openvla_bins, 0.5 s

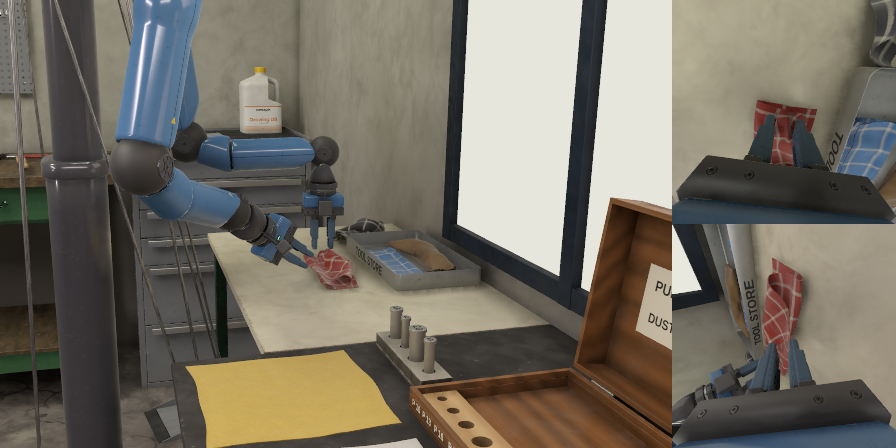R -71 74 1606, 61 44 66, -45 88 -17, 17. L -33 47 1784, -2 97 23, 99 -2 17, 28. Base. Camera 1289, 1 -97 -23

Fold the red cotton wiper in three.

135 137 139 127 127 125 46 128 143 131 128 129 127 75 128 128 128
